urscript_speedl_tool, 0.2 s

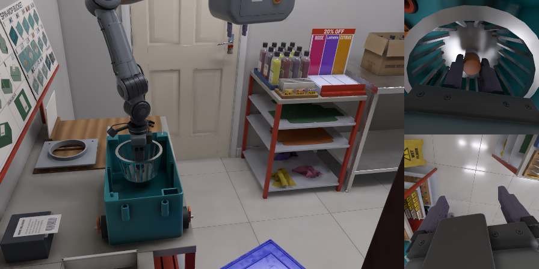R 218 453 2055, 0 100 0, 86 0 51, 94. L -195 689 1048, 0 100 0, -17 0 98, 31. Base. Camera 795, 2 48 88, 100 -4 0

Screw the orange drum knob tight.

speedl(in_tool([0.000, 0.000, 0.000, 0.00, 0.00, 0.00]), a=5) # right
rq_move(0) # right
speedl(in_tool([-0.001, 0.000, 0.002, -0.01, -0.01, 1.71]), a=5) # left
rq_move(203) # left
set_base([0.000, 0.000, 0.00])
